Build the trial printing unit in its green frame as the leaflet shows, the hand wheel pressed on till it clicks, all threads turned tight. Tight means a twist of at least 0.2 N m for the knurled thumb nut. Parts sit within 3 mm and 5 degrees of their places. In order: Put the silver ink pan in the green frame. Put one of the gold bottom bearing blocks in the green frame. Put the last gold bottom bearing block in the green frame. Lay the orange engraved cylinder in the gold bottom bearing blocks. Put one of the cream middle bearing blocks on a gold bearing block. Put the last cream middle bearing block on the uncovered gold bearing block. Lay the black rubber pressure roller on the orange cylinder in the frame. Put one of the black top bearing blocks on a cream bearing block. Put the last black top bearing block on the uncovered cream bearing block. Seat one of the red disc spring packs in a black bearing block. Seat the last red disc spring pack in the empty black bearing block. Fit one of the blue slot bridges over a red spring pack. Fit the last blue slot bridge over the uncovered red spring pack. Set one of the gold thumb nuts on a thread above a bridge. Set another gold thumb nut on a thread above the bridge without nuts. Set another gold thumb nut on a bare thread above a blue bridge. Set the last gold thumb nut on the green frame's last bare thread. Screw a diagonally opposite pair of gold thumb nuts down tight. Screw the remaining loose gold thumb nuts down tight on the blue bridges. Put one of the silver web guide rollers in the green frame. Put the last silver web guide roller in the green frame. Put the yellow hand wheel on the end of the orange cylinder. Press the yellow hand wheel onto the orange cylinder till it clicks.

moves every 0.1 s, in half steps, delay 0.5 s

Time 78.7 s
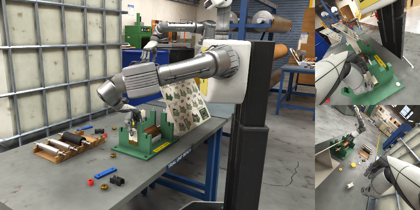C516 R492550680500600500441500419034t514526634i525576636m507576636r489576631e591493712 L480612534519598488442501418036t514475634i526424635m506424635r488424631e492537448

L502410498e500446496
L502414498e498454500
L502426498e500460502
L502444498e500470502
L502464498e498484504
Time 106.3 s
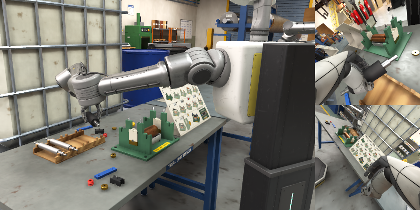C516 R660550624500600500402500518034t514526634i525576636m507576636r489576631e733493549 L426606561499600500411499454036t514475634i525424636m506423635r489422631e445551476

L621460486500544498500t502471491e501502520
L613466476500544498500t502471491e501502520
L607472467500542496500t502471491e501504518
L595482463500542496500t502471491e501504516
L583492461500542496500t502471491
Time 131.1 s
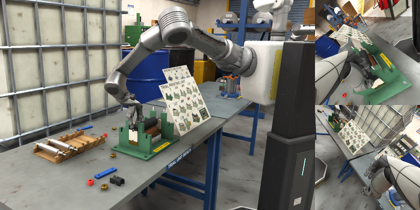C516 R704550690500600500401500517034t514526634i525576636m507576636r489576631e777494617 L479604534501600500448501415020t515468634i526432635m507432635r489453560e518497483

Lt499506500i500492500m500492500r500502505
Lt499505500i500491500m500492500
Lt500501500m500493501r500501506
Li499498500m500495501r500501503
Li500502500r500501503
L502496500i500503500r500501504
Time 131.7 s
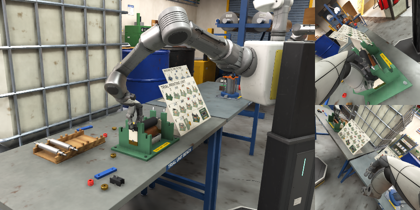C516 R704550690500600500401500517034t514526634i525576636m507576636r489576631e777494617 L479604534501600500448500415025t515471634i526430635m507429635r489453560e518497483

L502486500r500501505
L502470500r500501507
L502450498m500501500r500501503
L502432498m500503500
L502414498r500500499
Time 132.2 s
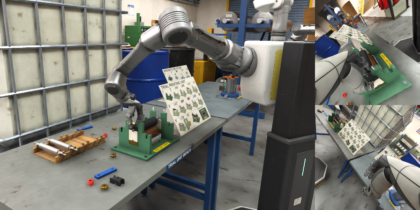C516 R704550690500600500401500517034t514526634i525576636m507576636r489576631e777494617 L479604534500600500448501415035t514474634i525422635m507424635r489455566e518497483

L502402498m500502500
L502394498
L502396498r500500499
L502404500
L502424500
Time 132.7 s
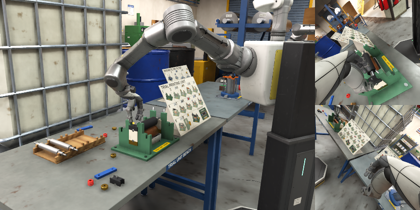C516 R704550690500600500401500517034t514526634i525576636m507576636r489576631e777494617 L479595534500600500448500415035t514474634i526424635m507422636r489457573e523494479

L500448498
L500470498
hold
hold
hold
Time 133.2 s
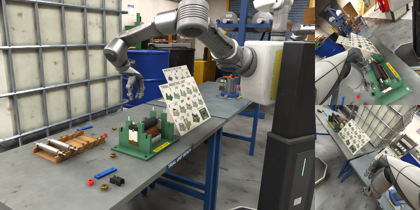C516 R704550690500600500401500517034t514526634i525576636m507576636r489576631e777494617 L479569534500600500448500415034t514474634i526424635m507424636r489457571e532490474

hold
hold
hold
L500500496496502502500
L496502492490502502500
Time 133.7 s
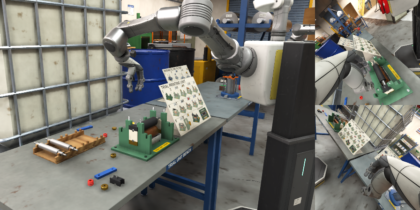C516 R704550690500600500401500517034t514526634i525576636m507576636r489576631e777494617 L479562534500600500448500415034t514474634i526424635m507424636r489457571e534489473

L494502490486502502500
L490502486480504503500
L489504484476504505500
L487504482472506507500
L483502479468506509500
L477500477462506511500
L471498477458506513500
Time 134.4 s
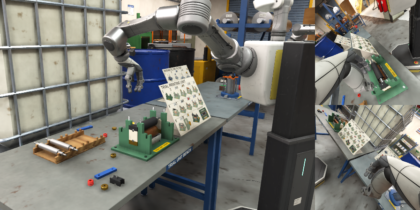C516 R704550690500600500401500517034t514526634i525576636m507576636r489576631e777494617 L478562533499600493446494416034t514474634i526424635m507424636r489457571e533488474

L467496479455508517500
L461494483453508520500e471484539
L456492487451510522500e467486543
L452490492451510526500e463492545
L446486500451510530500e463498545
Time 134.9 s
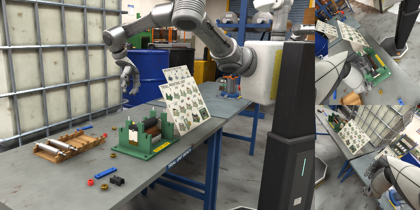C516 R704550690500600500401500517034t514526634i525576636m507576636r489576631e777494617 L473563527491593465444466424034t514474634i526424635m507424636r489457571e529485479

L444484510453512536500e460504547
L443486522455514541500e458512547
L443486534459516545500e457518545
L446488546464518549500e457526543
L450492556470520553500e457532539
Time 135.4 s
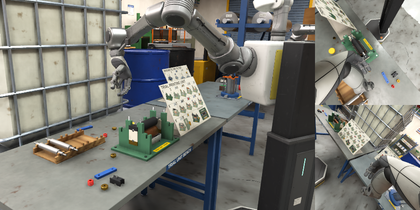C516 R704550690500600500401500517034t514526634i525576636m507576636r489576631e777494617 L460560522472568432449430450034t514474634i526424635m507424636r489457571e521482489

L458498567478520555500e459540535
L468502573488522558500e459552531
L478504575496524560500e465556519
L490504576504526562500
L502506572514526562500
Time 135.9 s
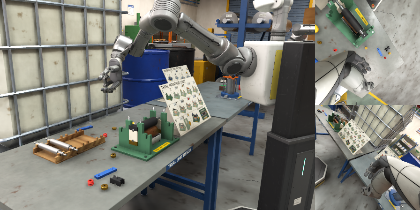C516 R704550690500600500401500517034t514526634i525576636m507576636r489576631e777494617 L445555530445525420478404485034t514474634i526424635m507424636r489457571e510485501

L514504566524526563500e478572497
L524502555532524561500e485578483
L537496537542522563500e493582472
L545486521550522564500e501582464
L552476504554520562500e509580454
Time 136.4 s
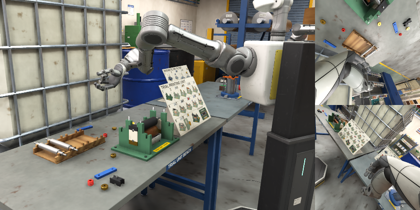C516 R704550690500600500401500517034t514526634i525576636m507576636r489576631e778494617 L437555549428488431527404489034t514474634i526424635m507424636r489457571e501498508

L556458488554518560500e518582441
L553426476544512555500e526600439
L541390461524500547500e534620443
L528374435505484536500e539630455
L525374397493468530500e547632466
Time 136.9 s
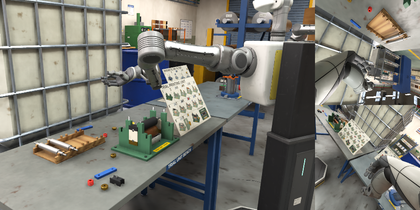C516 R704550690500600500401500517034t514526634i525576636m507576636r489576631e778494617 L445553561427472437565441451034t514474634i526424635m507424636r489457571e498516504

L527382355493450526500e551624474
L520402315509434522500e546612490
L503430290533426523500e534590505
L491454288555432524500e513566528
L492460318567452520500e488548552
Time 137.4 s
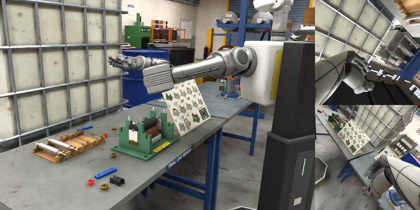C516 R704550690500600500401500517034t514526634i525576636m507576636r489576631e778494617 L456529550439463430579484440034t514474634i526424635m507424636r489457571e505543489

L500454370569480518500e463532579
L507452412563504520500e453516591
L512458430557514522500e453506593
L516470430553518524500e457498591
L516486428551516526500e459490589
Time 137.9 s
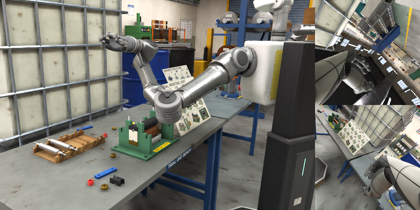C516 R704550690500600500401500517034t514526634i525576636m507576636r489576631e777494617 L459510501492481402599508490034t514474634i526424635m507424636r489457571e515569487

L516504428551508528500e463486585
L520520431555496530500e465478581
L522534435559484530500e467470577
L524546443563474528500e470466573
L524556451563470524500e474460567
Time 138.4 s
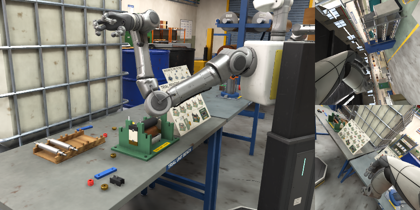C516 R704550690500600500401500517034t514526634i525576636m507576636r489576631e777494617 L460503479486533407596528495034t514474634i526424635m507424636r489457571e505572509

L521562461561468520500e476456563
L517564471558470516500e480458555
L513566482554472512500e484460548
L510564490550474508500e487460546
L508562496546476505500e487458546
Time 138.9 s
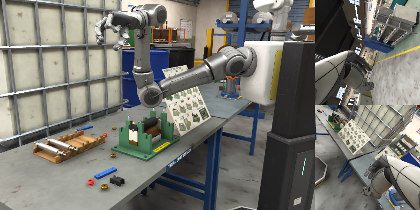C516 R704550690500600500401500517034t514526634i525576636m507576636r489576631e777494617 L465513464481571433585546525034t514474634i526424635m507424636r489457571e496566529

L504556502542478505500e489458540
L504552506538482503500e493468530
L504546508534484501500e495472524
L502542508530486501500e495472524
L500536510526488499500e495474522
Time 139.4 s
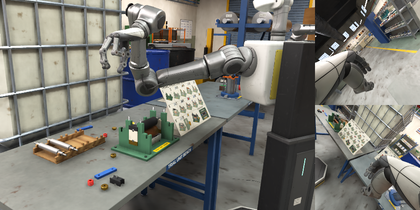C516 R704550690500600500401500517034t514526634i525576636m507576636r489576631e777494617 L469531460484594470569533564034t514474634i526424635m507424636r489457571e491555542

L500530512520490499500e497478518
L500524510516492499500e497482518
L500518508512494498500
L502510504510496498500
L502506502
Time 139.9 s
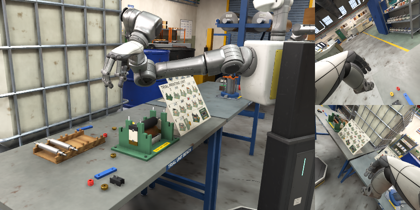C516 R704550690500600500401500517034t514526634i525576636m507576636r489576631e778494617 L469544463484599498558511581034t514474634i526424635m507424636r489457571e489546550

hold
hold
hold
L504484498t499504500i500497500m500497500
L508466498i500496500m500496500
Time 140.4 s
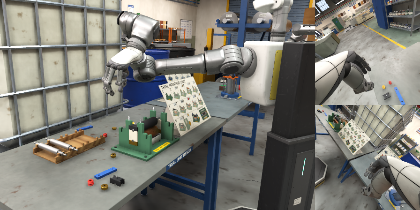C516 R704550690500600500401500517034t514526634i525576636m507576636r489576631e778494617 L469549466486599509553500585034t514474634i526424635m507424636r489457571e489542553

L518440503
L532420507e494430502
Re498492502 L554416512e497398516
L576426516e503386528
L593456521e507406532
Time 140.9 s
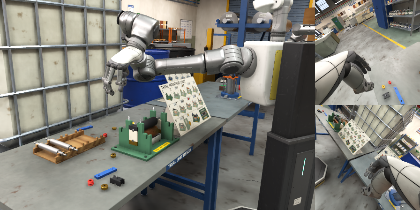C516 R704550690500600500401500517034t514526634i525576636m507576636r489576631e777494617 L469547466486599509553500585037t514476634i526423635m507423636r489457571e489542553

L603494523e507444520
L599534523e504486510
L585568519e500514508
L564596514e500526512
L544614509e499532520
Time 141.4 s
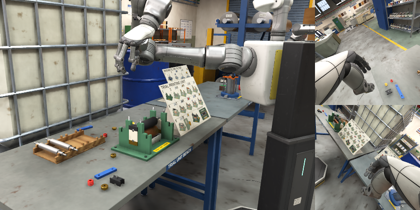C516 R704550690500600500401500517034t514526634i525576636m507576636r489576631e777493617 L481529470485599509553500585042t514478634i526420635m507420636r489457571e488523555

L522624505e501540522
L502626500500500500500e501544526
L482624493
L468622489
L454620487
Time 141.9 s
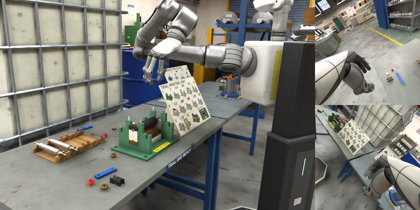C516 R704550690500600500401500517034t514526634i525576636m507576636r489576631e777493617 L502544474485598509553501585042t514478634i526420635m507420636r489457571e489518559

L444616484e505556524
L435610482e509572516
L429608480
L423602479
L421598477
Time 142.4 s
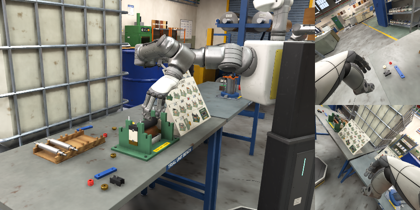C516 R704550690500600500401500517034t514526634i525576636m507576636r489576631e777493617 L499576474484598510553500585042t514478634i526420635m507420636r489457571e489528564

L425586480
L435574482
L452552486
L470532491
L486512496
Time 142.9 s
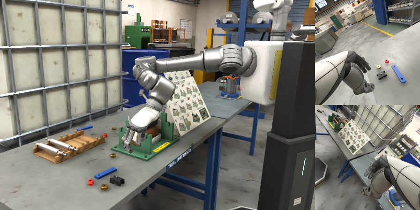C516 R704550690500600500401500517034t514526634i525576636m507576636r489576631e777493617 L482603470485598510553499585042t514478634i526420635m507420636r489457571e491542566

L494502498
hold
hold
L502510498
L504522496
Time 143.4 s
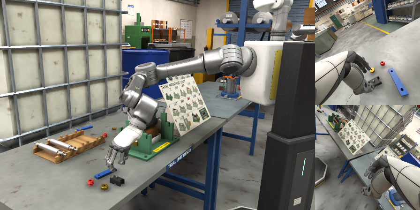C516 R704550690500600500401500517034t514526634i525576636m507576636r489576631e777493617 L469618466485598510553500585042t514478634i526420635m507420636r489457571e492550563

L504538496
L504546498
L502548500e512540500
L502542498t500497500i500502500m500502500e518552505
L502530498t500496500i500501500e518548507
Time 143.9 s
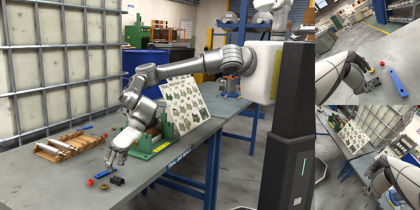C516 R704550690500600500401500517034t514526634i525576636m507576636r489576631e777493617 L469620466485598509553500585042t514478634i526420635m507420636r489457571e492551563

L500516500500500500500t501489498i499505499m500505498r500499498e516538507
L500506500t500499500i500501500m500501500r500499500
Li500501500m500501500r500500501
L502500498
Lt500500501i500501500m500501500
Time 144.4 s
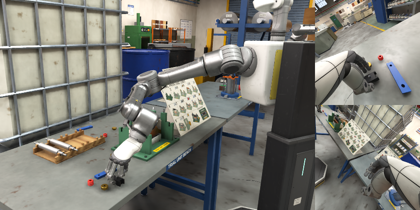C516 R704550690500600500401500517034t514526634i525576636m507576636r489576631e777493617 L469631466485598509553500585040t514477634i526421635m507421636r489457571e495560563

Lt501495500i500504500m500505500
Li500508500m500508500
Lt501494500i500510500m500510500
Lt501496500i500505500m500505500
Lt500501500m500501500
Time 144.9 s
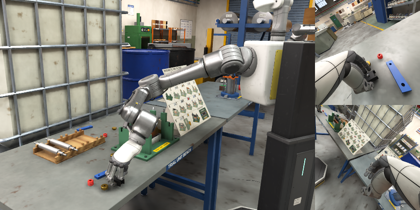C516 R704550690500600500401500517034t514526634i525576636m507576636r489576631e777493617 L469632466485598509553500585035t514475634i526423635m507423635r489457572e497565563

Lt501484495i499506498m500506497r500500498
Lt503469488i498514495m499514493r500500497
Lt504462483i497518493m499517491r500500497
Lt504465484m499517492r500500497e504508502
L502496498t504464484i497519493m499518492r500500497e508516504
L502488498t504465485r500500497e508516504
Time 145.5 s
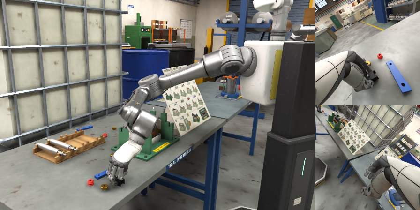C516 R704550690500600500401500517034t514526634i525576636m507576636r489576631e777493617 L469632466485598509553500585023t515470635i526431636m507431636r489457572e497565563

L502480498t503466485i498518493r500500497e506512506
L500466500t503468487i498517494m500516493r500500497e500498506
L502456500t503470488i498516494m501515493r500499497
L502456498t502472489i498515495m501514494r500499497
L502470498t502473490i498514495m500513494
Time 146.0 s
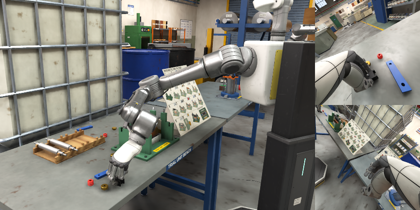C516 R704550690500600500401500517034t514526634i525576636m507576636r489576631e777493617 L469632466485598509553500585019t516467633i525432635m506432635r490457567e497567564

L500484498t502474491i498513496m499513495r500499498
L502494498t502475491
Lt501476491i498512496m499512495r499498499
L502498498t501476492
L502494498t501476492
